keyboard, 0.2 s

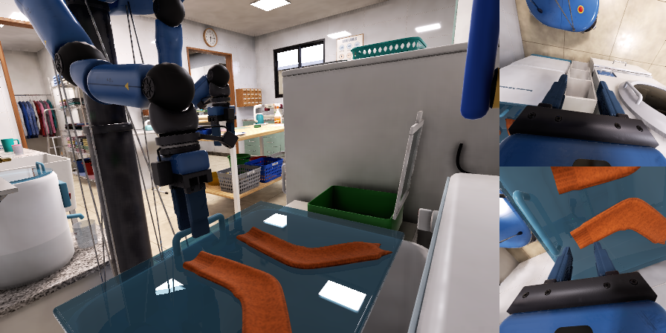R -107 187 405, 7 99 -8, 63 -10 -77, 42. L -98 117 937, 1 100 0, 64 0 77, 57. Base. Camera 339, -1 22 97, 100 6 0

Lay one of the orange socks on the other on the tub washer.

R> a6 w6 B 8 -1 0.0
